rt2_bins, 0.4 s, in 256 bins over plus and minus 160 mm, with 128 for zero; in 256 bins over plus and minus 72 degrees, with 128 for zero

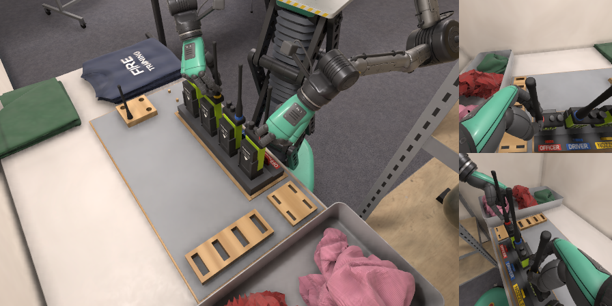R 389 -5 231, -34 35 -87, 89 42 -18, 10, tips 15 34 124, 23 56 125, 7 61 125, -10 41 57, -22 41 52. L 445 193 230, -14 -46 -88, -99 -1 17, 11, tips 14 -30 124, 24 -56 125, 5 -57 126, -10 -41 58, -21 -40 52. Base. Camera 888 441 786, -48 -39 -79, -63 78 0

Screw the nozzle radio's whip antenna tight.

0 127 128 127 127 127 43 255 128 128 128 128 128 128 128 128 128 128 130 128 128 129 127 129 127 128 128 128 59 255 128 128 128 128 128 128 128 128 128 128 128 127 128 127 127 128 128 128
